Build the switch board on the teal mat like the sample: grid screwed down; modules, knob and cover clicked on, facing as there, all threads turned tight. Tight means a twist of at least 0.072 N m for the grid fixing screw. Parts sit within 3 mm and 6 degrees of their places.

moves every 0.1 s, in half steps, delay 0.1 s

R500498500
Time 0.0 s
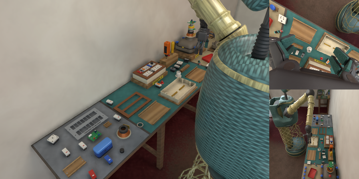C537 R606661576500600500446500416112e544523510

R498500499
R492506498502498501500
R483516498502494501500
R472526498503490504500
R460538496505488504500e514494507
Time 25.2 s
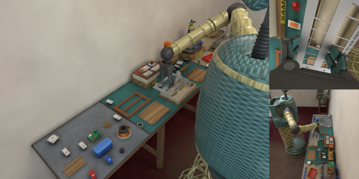C537 R542702540499600500573500432087e646594563

R566524530
R536532517
R512524508
R502512501
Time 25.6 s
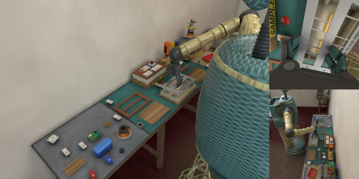C537 R555708545500600500573500432087e664603558

hold
hold
hold
R497500501500498500500
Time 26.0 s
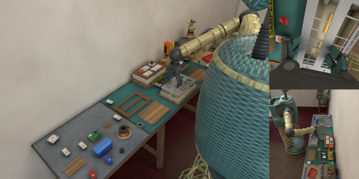C537 R555709545500600500573500432087e664603558

hold
hold
R501498498
hold
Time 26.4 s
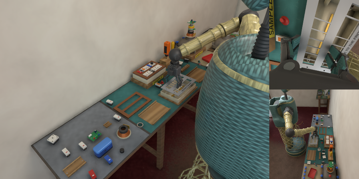C537 R554709545500600500574500432087e664603558

R501506498
R499520497498502499500
R499528497
R499524497
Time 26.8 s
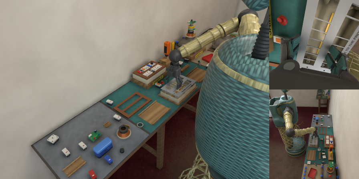C537 R555713545500600499573499432087e661602559

R501518498
R501516498
R500512500
hold
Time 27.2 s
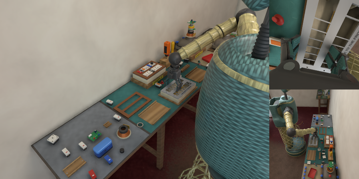C537 R555716545500600500573500432087e660602559

hold
hold
R499502497500502500510
R499502497500502500509
hold
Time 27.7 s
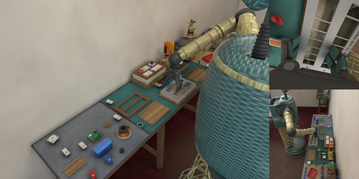C537 R555716545501600499573499431087e659602560

hold
R500482500e518506495
R500456500e528512489
R507440517500500500460
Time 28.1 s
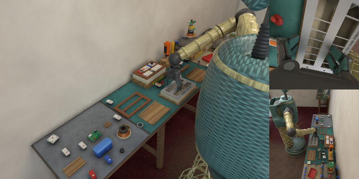C537 R555715545500600499572499431096e660602559

R518436546500500500460
R529452574500500500460
R537478593500498500460
R540494601500498500473
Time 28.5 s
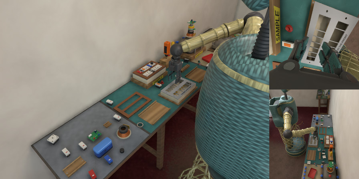C537 R558703554500600499573499431045e672607554

R539498603
R539500603503500499500
R540500601
R541500602
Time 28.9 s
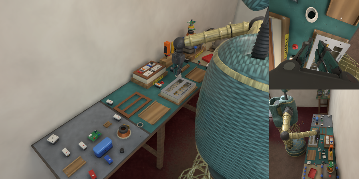C537 R567702577500600499573499432018e680613550

R541500604
R538508601
R534524594
R528542571
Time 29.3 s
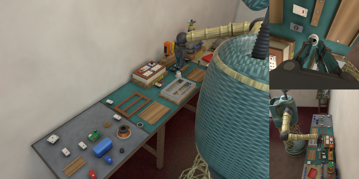C537 R577704601500600499573499432018e679612550

R517554539
R505546513
R498528499
R495508496
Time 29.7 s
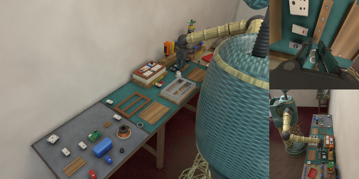C537 R581715610500600499573499432018e675610552

hold
hold
hold
hold
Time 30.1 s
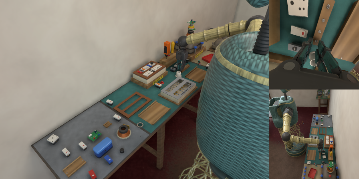C537 R581716611500600499573500432018e675610552

R495496491
hold
R495498491
R494498488
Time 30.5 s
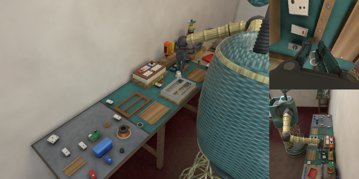C537 R581715610500600500573500432018e676610552

hold
R498500495
hold
hold
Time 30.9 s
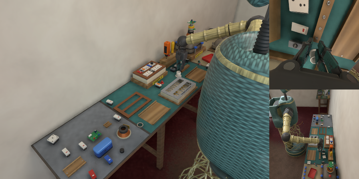C537 R580715609500600500573500432018e676610552

hold
R504510497
R505516498
R504518497
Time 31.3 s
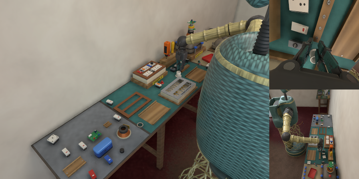C537 R580715608500600500573500432018e676610552

R501516498
R501514498
R501512498
R503508499
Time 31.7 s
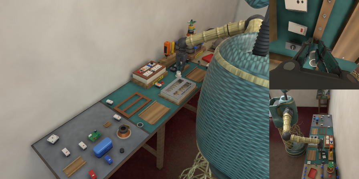C537 R580718608500600500573500432018e674609553

R501504498
hold
R501500498500500500481
hold
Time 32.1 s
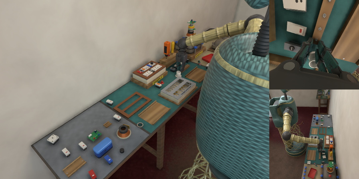C537 R580719608500600500573500432018e674609553

hold
R499502497
R499496497
R499476497
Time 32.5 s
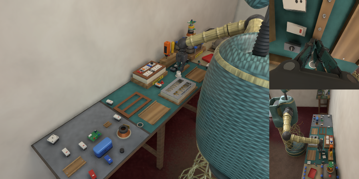C537 R581719608500600500573500432008e674609553

R497450496
R496422489
R489410477
R475430450
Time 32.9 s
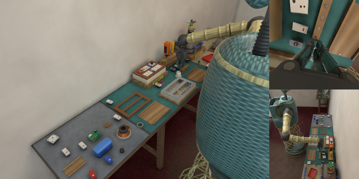C537 R580709608500600500573500432008e679612550

R460456423
R450480407
R448494401
R449500400
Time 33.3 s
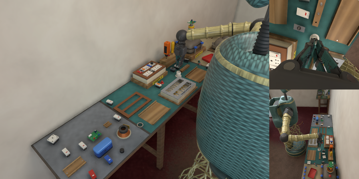C537 R572698592500600500573500432008e679612550

R449500400
R447502403
R449502404
R451504405
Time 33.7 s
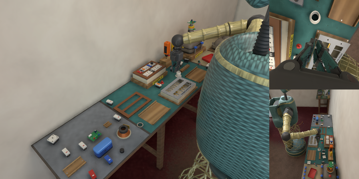C537 R562698573500600501573500432008e674608553

R451504408
R452504410
R454504411e443476521
R455506414
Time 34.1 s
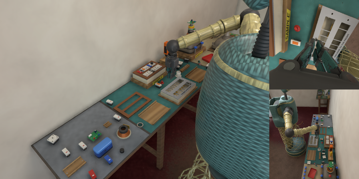C537 R550698552501600501573500432008e663600558

R457508415
R455510414
R456512416
R471518441
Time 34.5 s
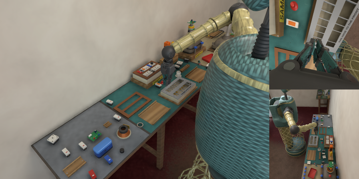C537 R540699534500600500573500432008e645593563

R485520471
R497516492
R502510501e497506501
R500506500e502508501
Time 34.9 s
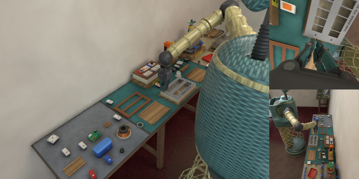C537 R536703525500600500573500432008e635590565

hold
R499502497
R499502497
R500506500
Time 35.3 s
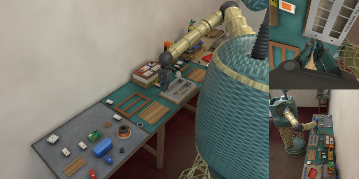C537 R536704525500600500573500432008e635591565

hold
hold
hold
R499500497
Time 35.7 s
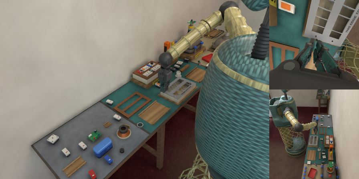C537 R536705526500600500573500432008e635591566

hold
R500500500
hold
hold
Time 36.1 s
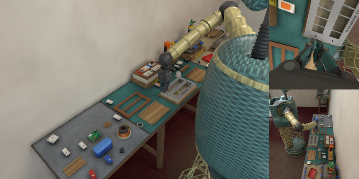C537 R536705526500600500573500432008e635591566

hold
hold
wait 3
R502500501
R503502504
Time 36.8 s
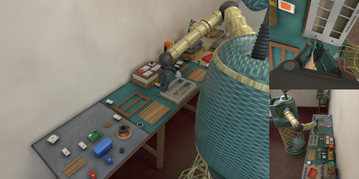C537 R536705526500600500573500432008e635591566

R503502504
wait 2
R498498499
R498500499
R498510499
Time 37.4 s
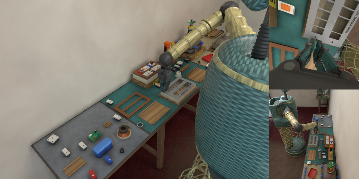C537 R536705526500600500573500432008e635592565

R498520499
R498520499
R500514500
R500510500
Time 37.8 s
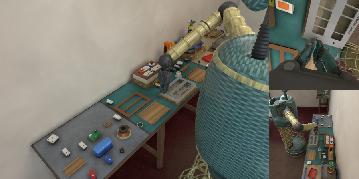C537 R536709526500600500573500432008e633592566

R498510499
R498512499
R500512500
R501506498
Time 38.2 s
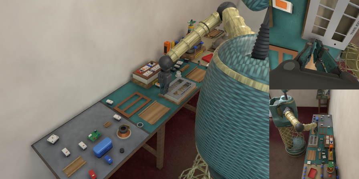C537 R536711526500600500573500432008e632593566

hold
hold
R501502498500500500510
hold
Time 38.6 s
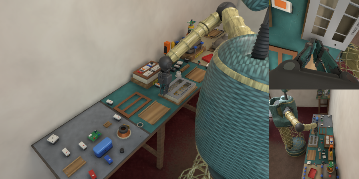C537 R536712526500600500573500432008e631593566

hold
hold
R500488500
R500464500e526498497
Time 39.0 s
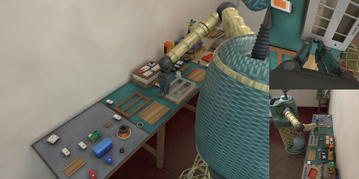C537 R536712526500600500573500432018e631593566

R509452518
R528458552
R544474579
R550490589
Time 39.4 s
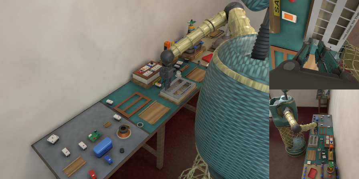C537 R541703534500600500573500432018e642593564

R549498591
R548500590
R549500591
R551500592
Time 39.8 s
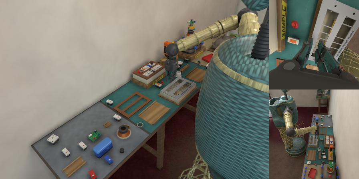C537 R551702554500600499573500432018e662601559

R551500592
R551500592
R549500591503500499500
R549498591
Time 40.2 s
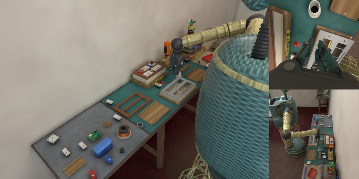C537 R563703574500600499573499432018e675609553

R549498592
R549500592
R549500592
R549498591
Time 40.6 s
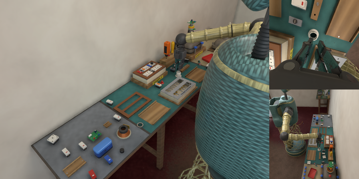C537 R574703594500600499573500432018e681614549

R548506588
R544526579
R533544560
R516550532
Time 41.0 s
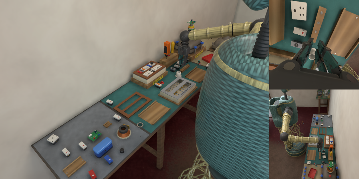C537 R586709614500600499573499432018e680614549

R503542508
R497524496
R495504493
hold
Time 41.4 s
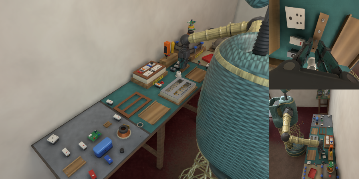C537 R587716616500600499573500432018e678612551

R494496488
hold
hold
hold
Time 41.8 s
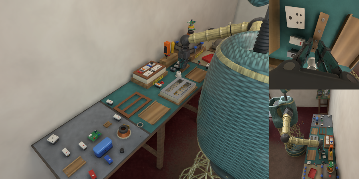C537 R587716616500600500573500432018e678612551

R497496492
R498496490
R496498489
hold
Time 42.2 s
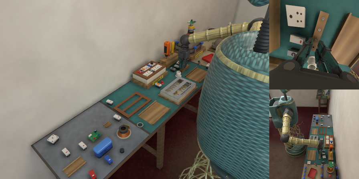C537 R586715615500600501573500432018e679613550

hold
R500502496
hold
hold
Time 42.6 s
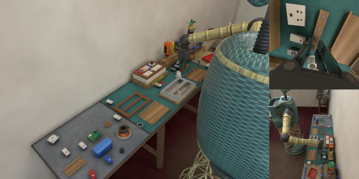C537 R586715614500600500573500432018e679612550

R501512498
R501522498
R502524496
R502520496
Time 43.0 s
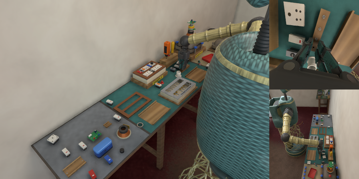C537 R586717614500600500573500432018e678612551

R502512496
hold
R499502497
R499502497500500500482
